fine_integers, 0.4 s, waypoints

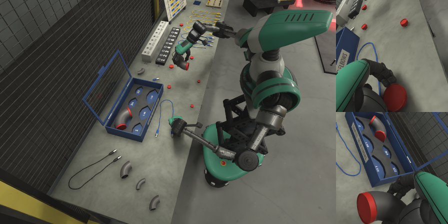R 463 -163 194, 0 1 -100, 90 43 0, 39, tips 12 22 123, 25 76 125, 5 78 126, -10 43 56, -22 42 51. L 474 206 18, 0 0 -100, -10 100 0, 58, tips 15 -10 124, 24 -83 126, 6 -83 125, -10 -41 66, -22 -39 60. Base. Camera 511 830 1020, 2 -60 -80, -100 -4 0
46296,-16337,19440,-16710,-26518,-90,3947,1176,2249,12332,2482,7606,12539,516,7786,12558,-989,4323,5587,-2195,4210,5054,47377,20628,1784,-1552,31334,36,5798,1471,-1020,12443,2384,-8326,12551,644,-8309,12534,-983,-4053,6563,-2174,-3875,5955,0,0,0

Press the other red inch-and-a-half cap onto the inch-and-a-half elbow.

46263,-16331,19567,-16714,-26523,-92,2435,1651,5844,10939,2154,5498,12040,529,5587,11833,-1006,4306,5575,-2159,4212,5045,47311,20693,1313,-1565,31323,38,5866,1480,-963,12443,2380,-8262,12552,651,-8388,12516,-987,-4060,6551,-2116,-3922,5935,0,5,0
